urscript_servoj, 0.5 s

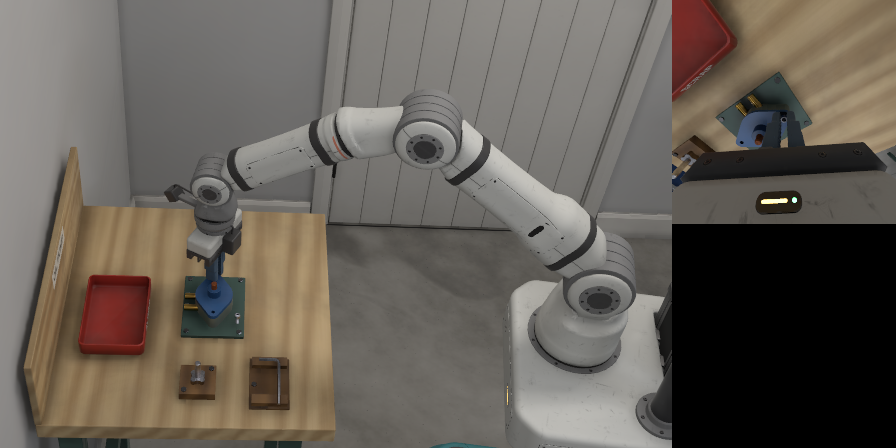R joints 4 48 76 0 56 -163, 707 -42 53, -1 0 -100, -35 -94 1, 8. Torso joints 495. Camera 493 1197 1427, 1 -71 -70, -99 -10 9
servoj([0.0631, 0.8372, 1.3352, -0.0051, 0.9747, -2.8395])
rq_move(236)
set_torso([0.495])

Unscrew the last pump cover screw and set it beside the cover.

servoj([0.0632, 0.8378, 1.3319, 0.0016, 0.9784, -2.6539])
rq_move(201)
